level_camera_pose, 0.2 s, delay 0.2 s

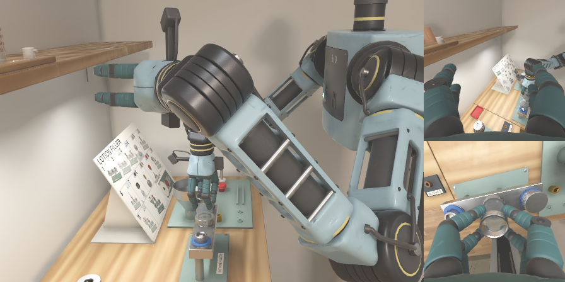R -32 445 894, 1 100 0, 27 0 96, 23, tips 19 -20 130, 19 19 130, -19 17 130, -19 -18 130. L -98 87 562, -42 10 90, 91 9 41, 112, tips 19 66 131, 19 -66 131, -19 -66 131, -19 66 131. Base. Camera 619, -1 30 95, 100 3 0
R492611474501600500527500596023t500500500i500500500m500500500r500500500 L475522391458510590591509541112t500500500i500500500m500500500r500500500 B500500500

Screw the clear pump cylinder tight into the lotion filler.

R492611473500600500469500595028t500498500i500502500m500502500r500498500
